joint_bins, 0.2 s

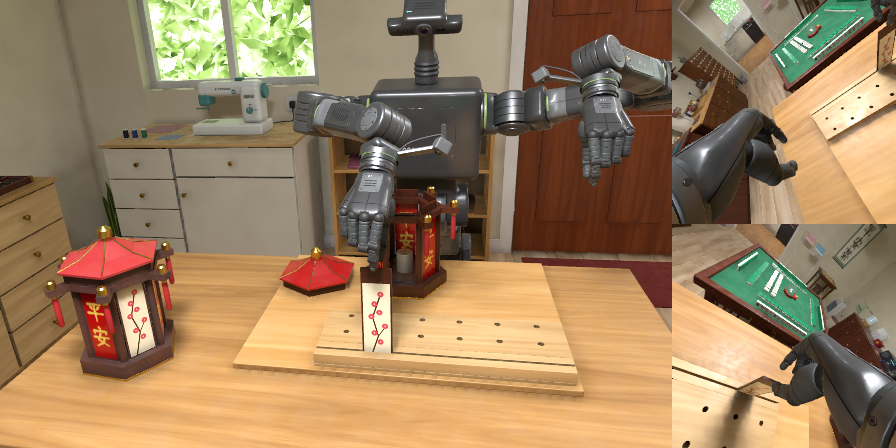R joints 107 3 -100 44 -108 65 -126, 726 -41 215, 8 -1 -100, 99 -13 9, 11, tips 15 28 125, 15 65 126, 6 44 74, -10 40 66, -21 40 59. L joints 128 66 -99 108 81 -75 43, 506 318 290, 6 -1 -100, -100 0 -6, 18, tips 15 -23 124, 15 -70 126, 6 -43 74, -10 -40 66, -22 -39 60. Torso joints 240. Base. Camera 1505 74 589, -91 -21 -37, -20 98 -6

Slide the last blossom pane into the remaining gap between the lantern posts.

128 128 128 127 128 127 128 30 128 128 128 128 128 128 128 128 128 128 128 128 128 128 128 128 128 128 128 128 128 128 49 128 128 128 128 128 128 128 128 128 128 128 128 128 128 128 128 128 128 128
